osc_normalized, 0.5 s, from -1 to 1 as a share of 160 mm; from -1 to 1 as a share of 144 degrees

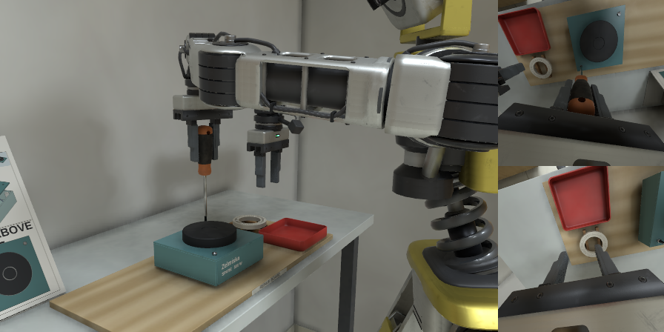R 308 -295 134, 0 0 -100, 46 89 0, 51. L 427 -152 215, -1 0 -100, 76 65 0, 33. Base. Camera 220 721 368, 13 -97 -19, -99 -13 0

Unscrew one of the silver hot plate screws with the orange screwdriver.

[0.000, 0.000, 0.000, 0.000, 0.000, 0.000, 0.08, 0.010, 0.013, 0.001, 0.002, 0.001, 0.431, 0.58, 0.000, 0.000, 0.000]
